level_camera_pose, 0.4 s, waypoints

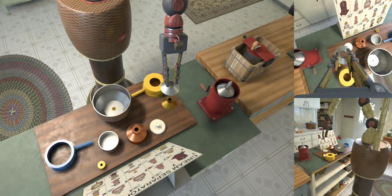R 115 619 473, 5 91 -41, -99 -1 -15, 25. Base. Camera 907, 2 85 53, 100 -3 0
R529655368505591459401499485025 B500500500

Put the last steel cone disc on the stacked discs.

R567651376515591462407500463000
